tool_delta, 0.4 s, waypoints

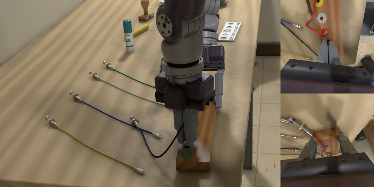R 88 468 883, -10 84 -53, 98 0 -19, 60. L 42 449 721, 0 100 0, 84 1 -55, 6. Camera 489, -5 44 90, 99 10 0

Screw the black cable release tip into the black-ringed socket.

R500500500500500500486 L500500503500500508494
